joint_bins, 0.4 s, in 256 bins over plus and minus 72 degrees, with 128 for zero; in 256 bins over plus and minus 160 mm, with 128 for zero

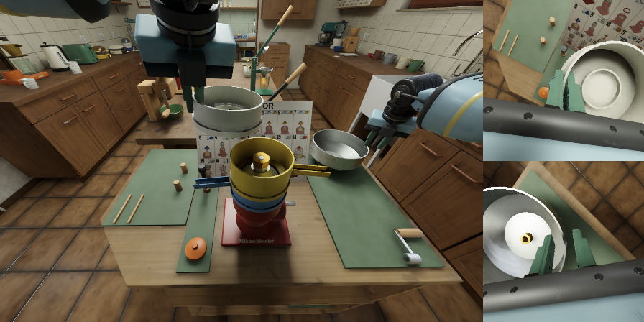R joints 129 43 -104 51 -91 78 43, 682 -480 946, 21 -16 -96, -57 -82 1, 28. L joints 159 19 -96 96 -77 99 87, 498 86 1168, 38 20 -90, 27 -96 -10, 4. Torso joints 379. Base. Head 0 42. Camera 208 0 1288, 74 0 -67, 0 -100 0

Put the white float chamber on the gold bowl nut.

128 128 128 128 128 128 128 66 132 112 130 125 135 129 140 0 127 128 128 128 128 128
